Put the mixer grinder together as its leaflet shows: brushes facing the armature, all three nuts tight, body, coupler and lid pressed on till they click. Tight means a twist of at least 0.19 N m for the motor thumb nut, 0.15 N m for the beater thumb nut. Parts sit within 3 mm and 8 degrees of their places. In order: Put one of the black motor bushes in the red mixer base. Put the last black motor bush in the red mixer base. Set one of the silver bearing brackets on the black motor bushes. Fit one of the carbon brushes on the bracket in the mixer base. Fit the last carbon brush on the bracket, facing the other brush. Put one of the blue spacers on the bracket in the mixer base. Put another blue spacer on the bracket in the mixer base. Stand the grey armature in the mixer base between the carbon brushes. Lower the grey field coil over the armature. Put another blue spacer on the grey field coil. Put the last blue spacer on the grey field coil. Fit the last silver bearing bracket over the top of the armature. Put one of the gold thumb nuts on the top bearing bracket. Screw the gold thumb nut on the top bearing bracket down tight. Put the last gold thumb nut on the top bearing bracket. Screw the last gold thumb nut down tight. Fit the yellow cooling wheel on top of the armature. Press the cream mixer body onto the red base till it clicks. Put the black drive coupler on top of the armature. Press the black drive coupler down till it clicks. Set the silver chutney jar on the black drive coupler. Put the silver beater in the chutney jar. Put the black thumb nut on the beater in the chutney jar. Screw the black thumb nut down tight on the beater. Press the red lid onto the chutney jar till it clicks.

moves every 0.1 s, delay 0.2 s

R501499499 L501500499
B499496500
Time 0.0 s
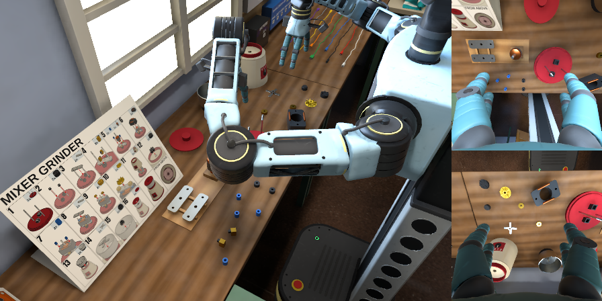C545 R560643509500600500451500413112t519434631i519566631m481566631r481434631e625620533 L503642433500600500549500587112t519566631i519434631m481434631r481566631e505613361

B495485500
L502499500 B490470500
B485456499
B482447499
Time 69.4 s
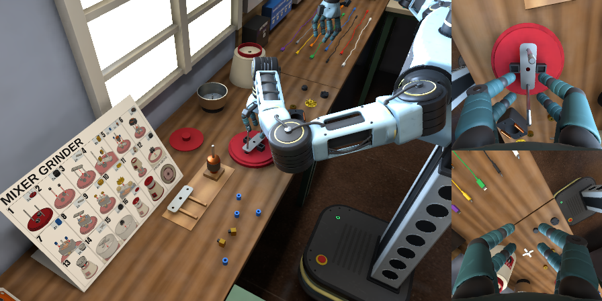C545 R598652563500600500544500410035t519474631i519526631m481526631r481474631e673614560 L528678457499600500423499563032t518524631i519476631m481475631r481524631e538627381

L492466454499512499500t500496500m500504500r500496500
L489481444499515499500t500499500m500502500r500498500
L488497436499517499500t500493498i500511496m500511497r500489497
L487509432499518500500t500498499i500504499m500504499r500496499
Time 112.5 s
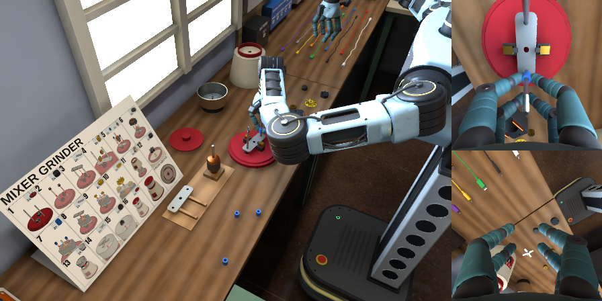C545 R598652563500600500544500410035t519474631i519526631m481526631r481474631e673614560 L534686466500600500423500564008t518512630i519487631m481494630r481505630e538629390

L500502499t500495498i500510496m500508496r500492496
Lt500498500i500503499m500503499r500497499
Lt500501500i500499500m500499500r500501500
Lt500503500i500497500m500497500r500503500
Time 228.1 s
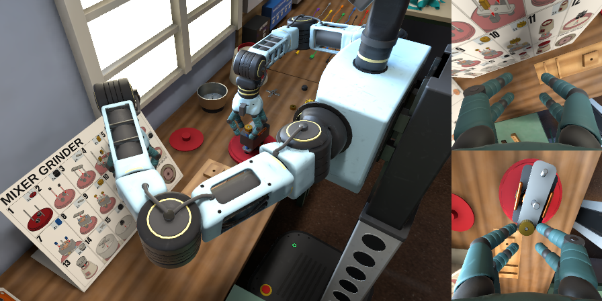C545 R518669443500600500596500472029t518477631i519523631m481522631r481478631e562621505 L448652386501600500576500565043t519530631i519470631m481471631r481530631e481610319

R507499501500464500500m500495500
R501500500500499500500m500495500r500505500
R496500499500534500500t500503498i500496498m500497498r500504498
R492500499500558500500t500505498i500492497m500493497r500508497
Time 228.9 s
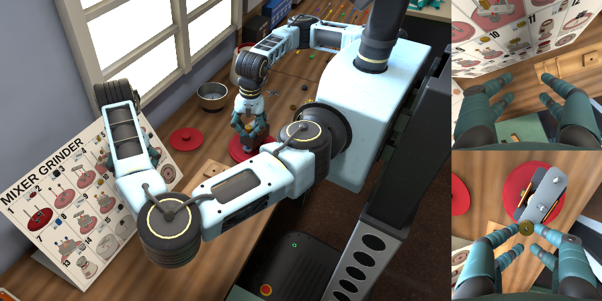C545 R518669443500600500597500475020t518482631i519518631m481511628r481489628e563621505 L448652386501600500576500565043t519530631i519470631m481471631r481530631e481610319

R494499510500578500500
R496499511500578500500r500502500
R498499512500578500500
R500499510500563500500t500504499i500493498m500499500r500501500
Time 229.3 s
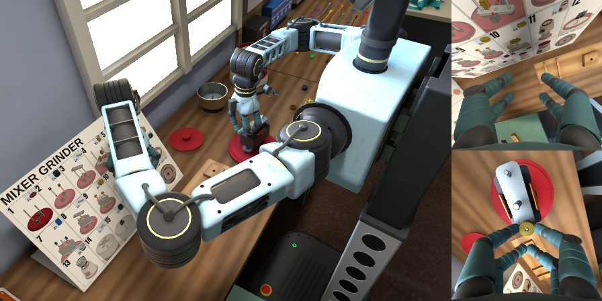C545 R515669445500600500545500411019t518482631i519518631m481507627r481493627e563623504 L448652386501600500576500565043t519530631i519470631m481471631r481530631e482610319

R500499506500537500500t500499500i500501500m500500499r500500499
R501499500500501500500t500498500i500502500m500502500r500498500
R501499495500466500500t500496500i500504500m500504500r500496500
R502499491500441500500
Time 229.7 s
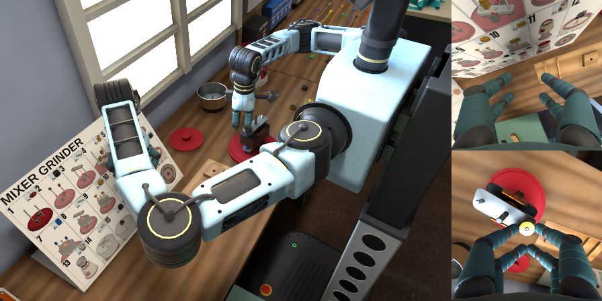C545 R515669448500600499484499401022t518481631i519519631m481507627r481493628e565625505 L448652386501600500576500565043t519530631i519470631m481471631r481530631e482610319

R504499489500429500500t500498500i500502500m500506501r500494501
R507499489500424501500m500509502r500491502
R510500491500423501500m500509502r500491502
R511500493500422501500m500508502r500492502
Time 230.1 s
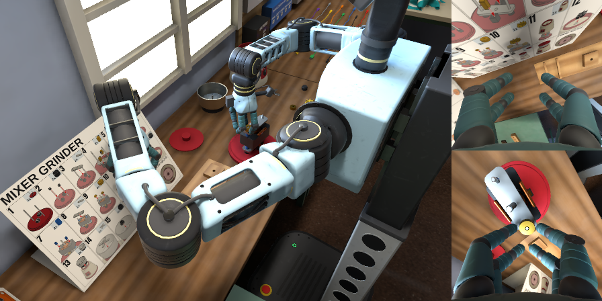C545 R515669445500600500542499409028t518478631i519522631m481512628r481488628e563624505 L448652386501600500576500565043t519530631i519470631m481471631r481530631e482610319

R512500495500422500500m500505502
R513500497500422500500t500499500m500504501r500496501
R513499499500423500500m500502501
R511499500500438500500t500504500i500495500m500496500r500503501
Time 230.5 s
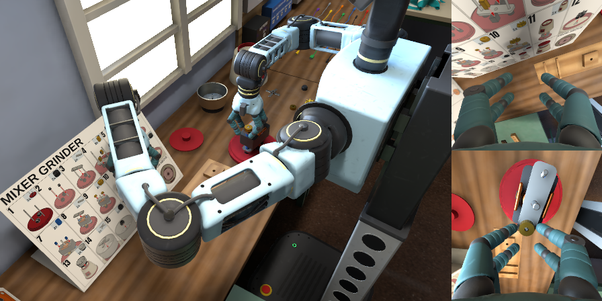C545 R518669443500600500596500472028t518478631i519523631m481521630r481480630e563621505 L448652386501600500576500565043t519530631i519470631m481471631r481530631e481610319

R507499501500464500500m500496500
R502500500500499500500m500496500
R496500499500533500500t500501500r500502500
R492500500500558500500t500504499i500494498m500494498r500506498
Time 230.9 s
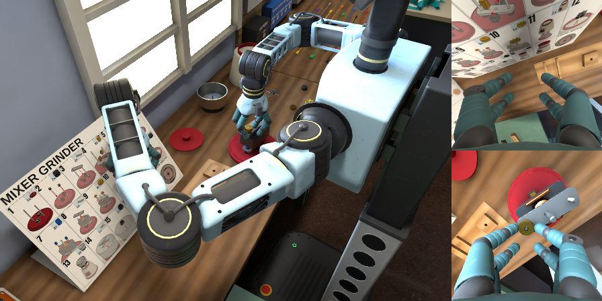C545 R521669443500600500594500533022t518481631i519519631m481519631r481481631e564620506 L448652386501600500576500565043t519530631i519470631m481471631r481530631e481610319

R490500501500571500500t500507497i500489496m500490496r500510496
R490500503500576500500t500507497i500488495m500489496r500511495
R490499506500577500500t500508498i500487496m500491497r500509497
R492499508500578500500
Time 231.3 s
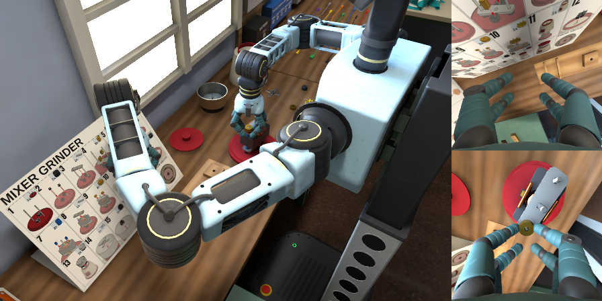C545 R518669443500600500597500475019t518482630i519517631m481512629r481488629e563621505 L448652386501600500576500565043t519530631i519470631m481471631r481530631e481610319

R494499510500578500500
R496499511500578500500
R498499512500578500500i500488496m500499500r500501500
R500500511500565500500t500506498i500489496m500501500r500499500
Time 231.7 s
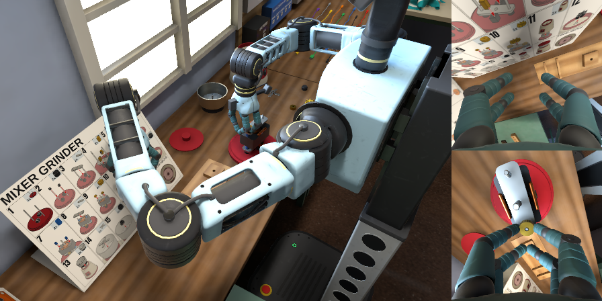C545 R515669445500600499545499411018t518483631i519517631m481507627r481493627e563623505 L448652386501600500576500565043t519530631i519470631m481471631r481530631e481610319

R501499507501542500500t500505498i500491497m500502501r500498501
Rt500504499i500492497m500503501r500497501
Rt500503499m500503501r500497501
R501500501500502500500t500504499m500502501
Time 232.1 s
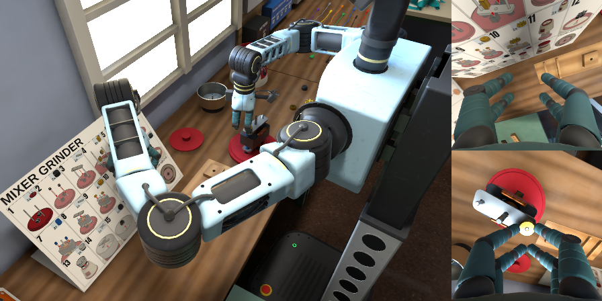C545 R515669448500600500481500402019t518483631i519518631m481508628r481492628e565625505 L448652386501600500576500565043t519530631i519470631m481471631r481530631e482610319

Ri500491497m500500501r500499500
Rt500506498i500489496m500498499r500502499
Rt500504498i500492497m500498499
R501499500500496500500t500501500i500497499m500500499r500501500
R501499498500489500500t500499500i500501500m500502500r500498500
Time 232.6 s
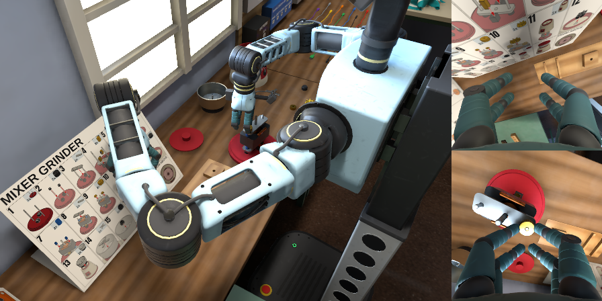C545 R515669448500600500478500403019t518483631i519518631m481510629r481490628e565625505 L448652386501600500576500565043t519530631i519470631m481471631r481530631e481610319

R501499495500469500500t500496500i500503500m500505501r500495501
R501499492500449500500t500495500i500504500m500506501r500494501
R503499490500433500500
R505500489500426501500t500499500i500502500m500506501r500494501
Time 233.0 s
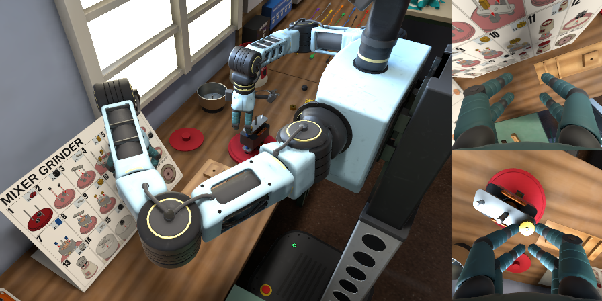C545 R515669448500600500489500401022t518481631i519520631m481510628r481489628e564625505 L448652386501600500576500565043t519530631i519470631m481471631r481530631e481610319

R508500490500423500500m500506502r500494502
R510500491500422500500m500506502r500494502
R512499493500422500500t500500501m500505502r500495502
R513500495500422500500t500499500
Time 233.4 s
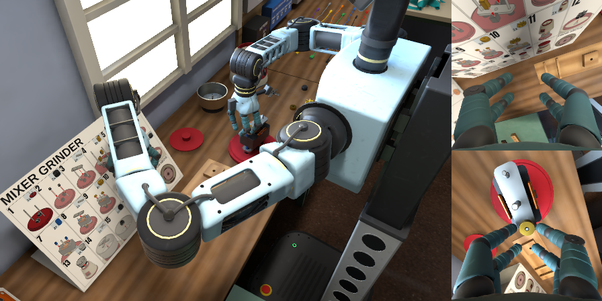C545 R515669445500600500560500420028t518478631i519522631m481517629r481483629e563623504 L448652386501600500576500565043t519530631i519470631m481471631r481530631e481610319

R513500498500423500500
R513499500500427500500t500505500i500495500m500496500r500504500
R509499501499450500500t500505500
R505499501499480500500i500495500
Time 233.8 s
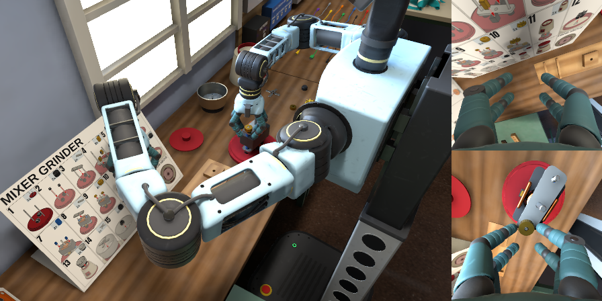C545 R519669443500600500600500493029t518477631i519523631m481521631r481479631e563620505 L448652386501600500576500565043t519530631i519470631m481471631r481530631e481610319

R498500500500518500500t500501499i500498499m500498499r500503499
R494500500500547500500t500504498i500493497m500494497r500506497
R491500500500566500500t500508497i500488496m500489496r500511496
R490500502500574500500
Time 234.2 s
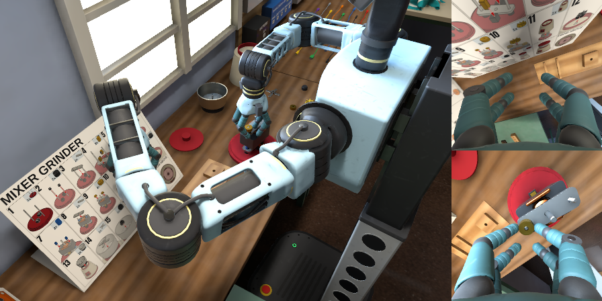C545 R520669443500600500596500528022t518480631i519519631m481517631r481483631e564620506 L448652386501600500576500565043t519530631i519470631m481471631r481530631e481610319

R490499504500577500500t500507498i500488496m500492498r500508498
R491499507500578500500t500508498
R493499509500578500500i500488496
R495500511500578500500
